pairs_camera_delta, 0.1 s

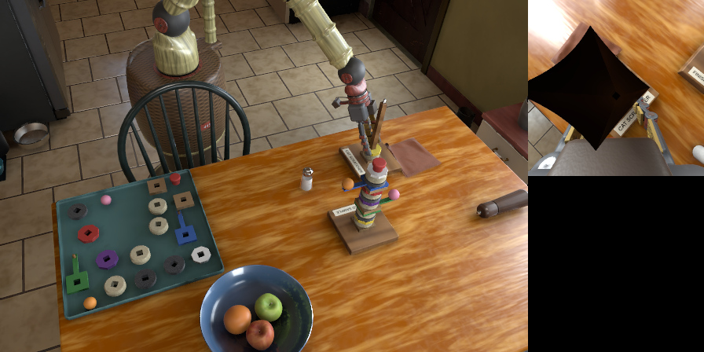R 358 -109 1540, 34 75 57, -43 66 -62, 57. Base. Camera 1130, 1 -68 -73

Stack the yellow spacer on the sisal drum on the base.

position x=+0 y=+1 z=+1 grip=+15
